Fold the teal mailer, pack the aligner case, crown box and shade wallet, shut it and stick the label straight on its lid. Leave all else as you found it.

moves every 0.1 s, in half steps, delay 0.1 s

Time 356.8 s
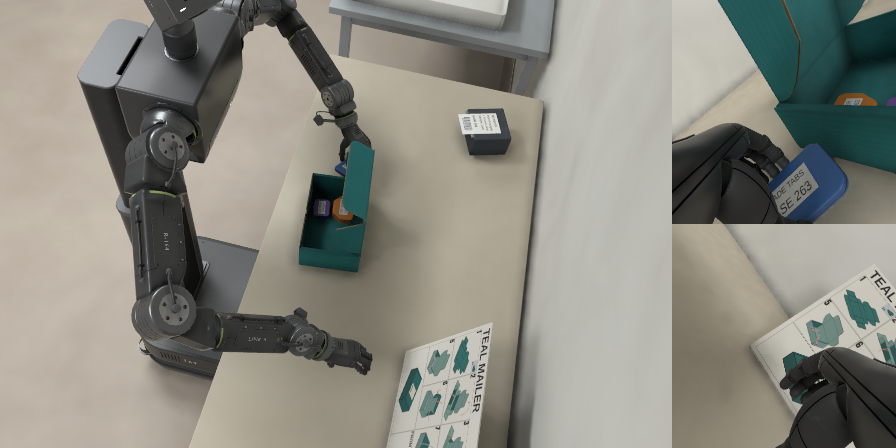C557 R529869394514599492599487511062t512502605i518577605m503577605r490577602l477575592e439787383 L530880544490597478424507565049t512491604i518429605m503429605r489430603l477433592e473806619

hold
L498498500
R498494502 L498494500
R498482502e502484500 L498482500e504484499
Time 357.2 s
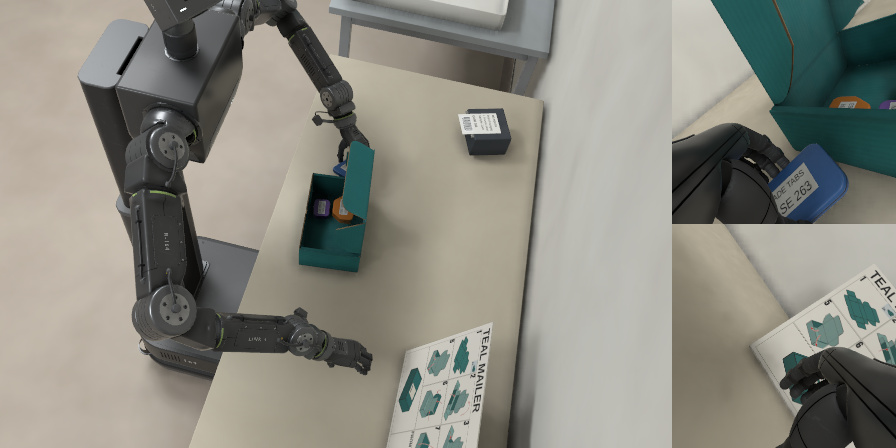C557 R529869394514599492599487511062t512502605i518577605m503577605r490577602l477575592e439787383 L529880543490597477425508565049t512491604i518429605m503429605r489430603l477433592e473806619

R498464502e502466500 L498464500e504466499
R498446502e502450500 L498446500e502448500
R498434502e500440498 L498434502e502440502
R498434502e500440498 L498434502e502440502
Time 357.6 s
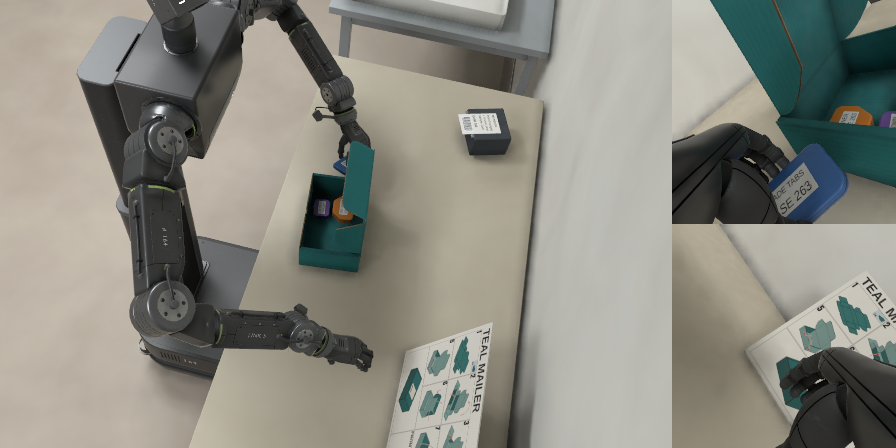C557 R529863394514599492599487511062t512502605i518577605m503577605r490577602l477575592e438783383 L529874543490597477425507565049t512491604i518429605m503429605r489430603l477433592e473801619

R498438500e502442500 L498440502e502444500
R500442500e502444500 L498442500e502446498
R500446500e504448501 L498446500e500448498
R498458502e506454503 L498458500e501454494
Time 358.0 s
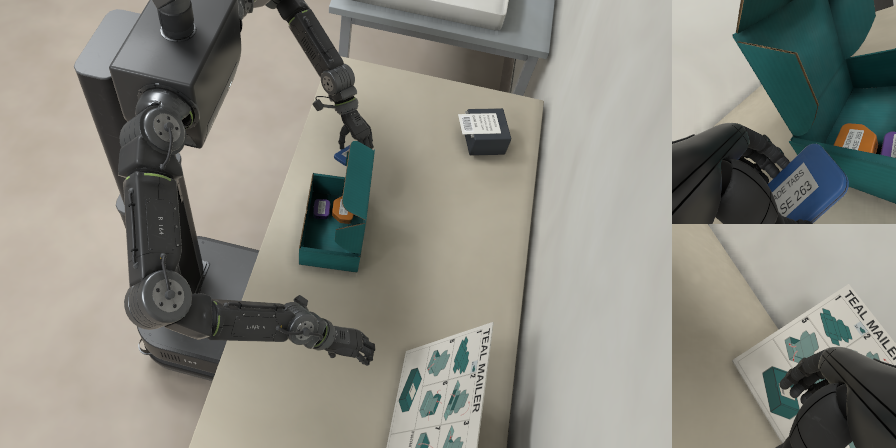C557 R529853394514599492599487511062t512502605i518577605m503577605r490577602l477575592e438773382 L529864543490597477425507565049t512491604i518429605m503429605r489430603l477433592e473792620

R498474502 L498474502
hold
hold
hold
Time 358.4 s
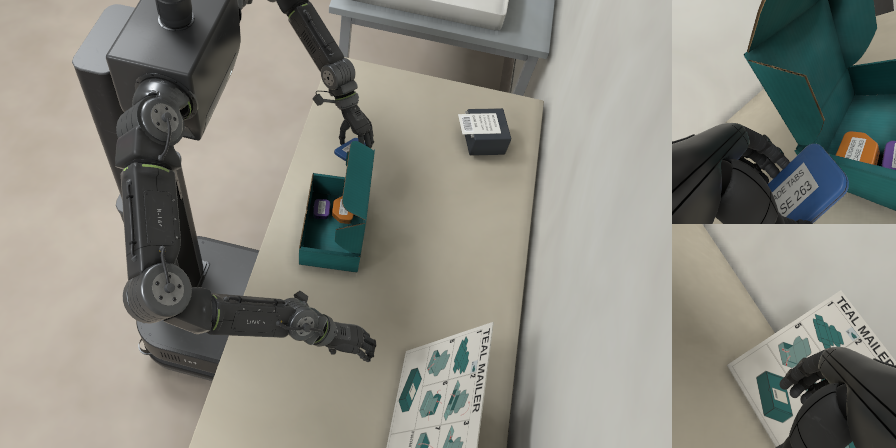C557 R529849394514599492599487511062t512502605i518577605m503577605r490577602l477575592e439767383 L529860543490597477425508565049t512491604i518429605m503429605r489430603l477433592e473786619

L492500497500498502500
L458506483499492506500
L418510467496484512500
L388504450498478514500
L380496437502474512500
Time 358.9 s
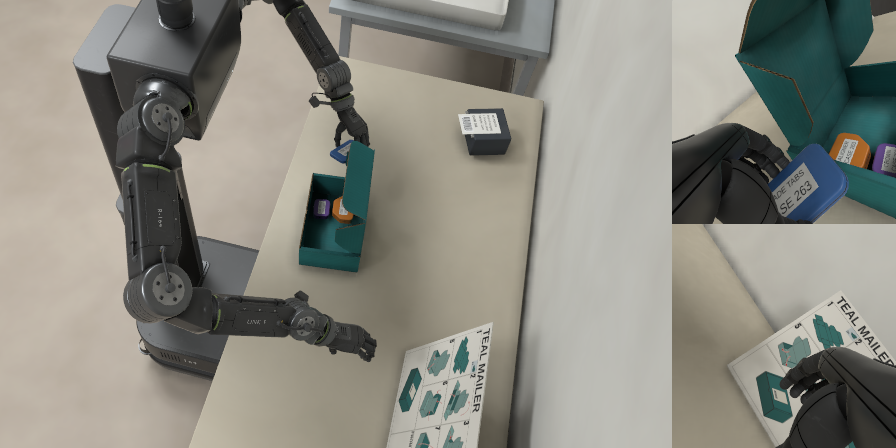C557 R529849394514599492599487511062t512502605i518577605m503577605r490577602l477575592e439767383 L524861541488596476422506563049t512491604i518429605m503429605r489430603l477433592e470788619

L396486415509470507500i499510499m501506499r501503499
L423484397516468502500
L458486378521466497500
L488492369525466494500
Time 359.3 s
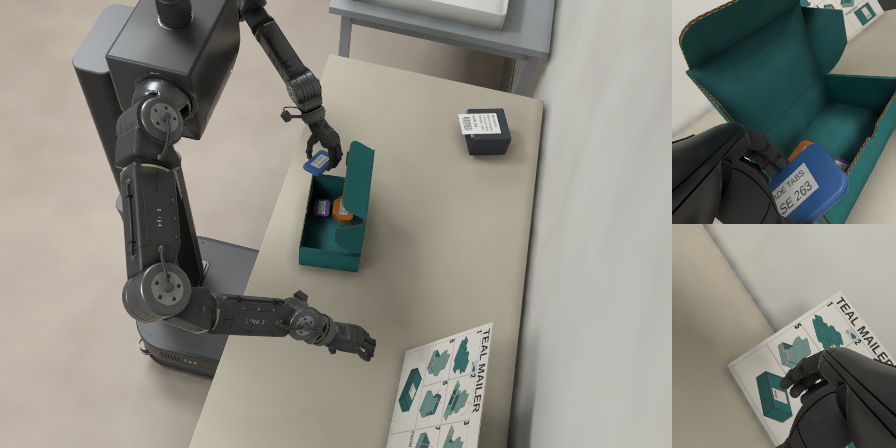C557 R528849394514599492599487511062t512502605i518577605m503577605r490577602l477575592e439767383 L507860528486596477414499550049t512491604i517429605m503429605r490430602l477433592e452800611

L513504364526464490500
L531518367526464488500
L536540374524464488500
L533560380522466489500
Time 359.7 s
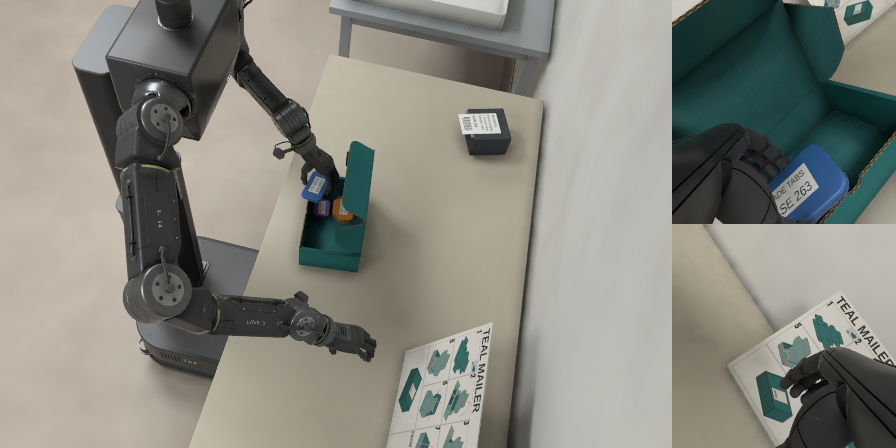C557 R529849394514599492599487511062t512502605i518577605m503577605r490577602l477575592e439767383 L507861508493599488405497531049t512491604i517429605m504429605r490430602l477433592e444817582

L524576384518472491500e521514341
L515580393513476494500e542504373
L508560424e543498420
L503532458e531498458
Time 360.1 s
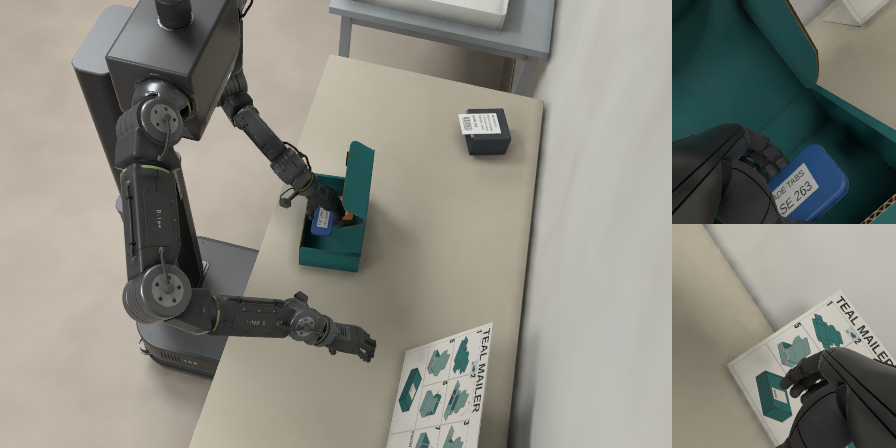C557 R529849394514599492599487511062t512502605i518577605m503577605r490577602l477575592e439767383 L512872490499600499401499513049t512491604i517429605m504429605r490430602l477433592e446821556

hold
L498502498500500498500
hold
hold
